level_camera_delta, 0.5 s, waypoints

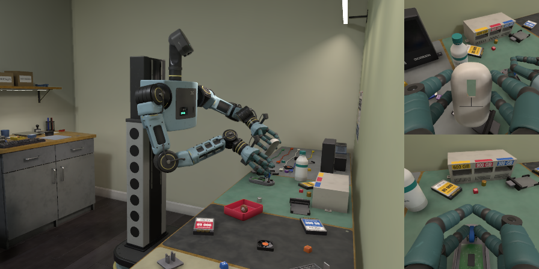R 287 319 1257, 72 47 -52, -58 -1 -81, 0, tips 19 -5 131, 19 8 131, -19 10 131, -19 -10 132. L 329 243 1413, 50 57 -65, -79 -1 -61, 49, tips 18 32 131, 19 -33 131, -19 -35 131, -19 34 131. Base. Camera 386, 0 14 99, 100 -2 0

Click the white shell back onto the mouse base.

R500510499500500500500t500502499i500496499m500493498r500507497 L500500500500500500485t501477494i499538485m499539486r499462487 B500500500
